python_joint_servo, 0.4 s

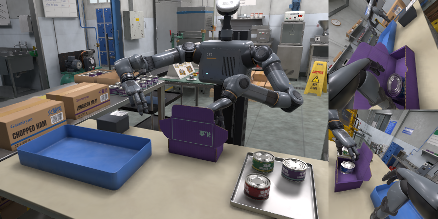R joints 62 50 -43 78 95 -57 -16, 716 -136 1017, 3 26 -97, 66 72 21, 90, tips 17 -6 124, 28 100 125, 6 100 125, -13 40 67. L joints 30 41 -27 111 39 -65 -3, 640 151 953, 31 10 -94, -70 70 -15, 87, tips 17 5 124, 28 -99 125, 6 -99 125, -13 -40 67. Torso joints 635. Base. Camera 1543 490 1371, -80 -50 -32, -52 85 -2
right.servo_j([1.079, 0.878, -0.757, 1.358, 1.654, -0.994, -0.277])
right.gripper.move(0.090)
right.move_thumb(0.017, -0.006, 0.124)
right.move_index(0.028, 0.100, 0.125)
right.move_middle(0.006, 0.100, 0.125)
right.move_ring(-0.013, 0.040, 0.067)
left.servo_j([0.521, 0.722, -0.472, 1.940, 0.677, -1.142, -0.053])
left.gripper.move(0.087)
left.move_thumb(0.017, 0.005, 0.124)
left.move_index(0.028, -0.099, 0.125)
left.move_middle(0.006, -0.099, 0.125)
left.move_ring(-0.013, -0.040, 0.067)
torso.move(0.635)
base.move(0.000, 0.000, 0.000)

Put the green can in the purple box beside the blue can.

right.servo_j([1.078, 0.879, -0.756, 1.359, 1.654, -0.994, -0.277])
right.gripper.move(0.089)
right.move_thumb(0.017, -0.007, 0.124)
right.move_index(0.029, 0.099, 0.125)
left.servo_j([0.401, 0.891, -0.278, 1.967, 0.910, -1.108, -0.220])
left.gripper.move(0.096)
left.move_thumb(0.017, 0.010, 0.123)
left.move_index(0.029, -0.103, 0.124)
left.move_middle(0.006, -0.104, 0.125)
left.move_ring(-0.013, -0.040, 0.066)
base.move(0.000, 0.000, 0.001)
